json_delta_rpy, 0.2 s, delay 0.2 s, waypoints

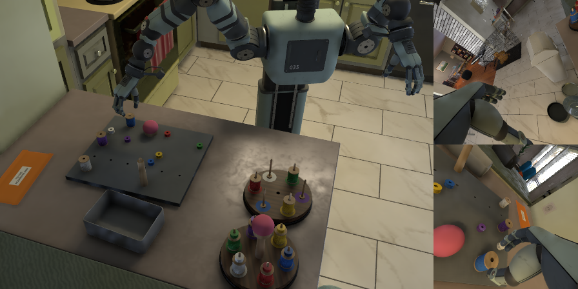R 233 -622 86, 0 0 -100, 64 -77 0, 42, tips 13 12 105, 20 67 105, 5 67 106, -8 34 55. L 446 167 280, 0 0 -100, -96 -29 0, 81, tips 13 10 103, 18 -89 104, 3 -89 105, -11 -90 102. Base. Camera 1383 -436 910, -75 7 -66, 9 100 0

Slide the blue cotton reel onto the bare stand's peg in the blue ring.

{"right": {"position": {"x": 0.0, "y": -3.1, "z": -28.8}, "grip": 0.45, "thumb": {"thumb_x": 0.0, "thumb_y": 5.6, "thumb_z": -0.5}, "index": {"index_x": -0.5, "index_y": -3.1, "index_z": 0.0}, "middle": {"middle_x": 0.0, "middle_y": -3.1, "middle_z": -0.5}, "ring": {"ring_x": 0.0, "ring_y": -0.3, "ring_z": -0.7}}, "left": {"position": {"x": 0.2, "y": -0.4, "z": 0.0}, "rotation": {"roll": 0.0, "pitch": -0.1, "yaw": -0.3}}, "base": {"forward": -0.2, "left": 0.2, "turn_left": 0.0}}
